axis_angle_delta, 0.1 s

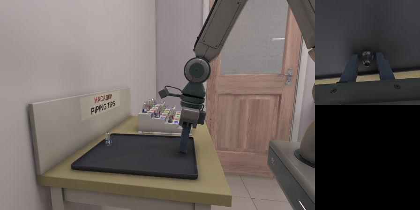R 423 -20 29, 17 2 -99, 14 -99 0, 33. Camera 336 484 233, 31 -94 -16, -95 -32 -1

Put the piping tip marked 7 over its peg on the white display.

position: 0.0 0.0 0.0; rotation: 0.00 0.01 1.00 0.5; gripper: 1.6
